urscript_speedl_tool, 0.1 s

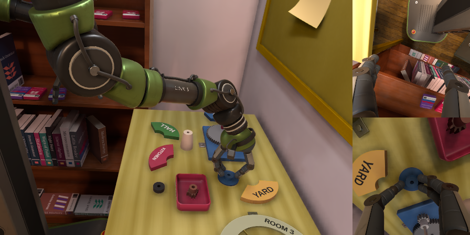R 191 510 565, 0 100 0, -95 0 32, 27, tips 0 -22 146, 12 21 146, -12 21 146. L -311 426 808, 9 100 3, -95 10 -28, 126, tips 0 75 145, 12 -74 147, -12 -74 147. Camera 1339, 4 51 86, 100 -7 0

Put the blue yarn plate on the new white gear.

speedl(in_tool([0.000, 0.000, 0.000, 0.00, 0.00, 0.00]), a=5) # right
rq_move(201) # right
set_thumb([0.000, 0.000, 0.000]) # right
set_index([0.000, 0.000, 0.000]) # right
set_middle([0.000, 0.000, 0.000]) # right
speedl(in_tool([0.000, 0.000, 0.000, 0.00, 0.00, 0.00]), a=5) # left
rq_move(0) # left
set_thumb([0.000, 0.000, 0.000]) # left
set_index([0.000, 0.000, 0.000]) # left
set_middle([0.000, 0.000, 0.000]) # left
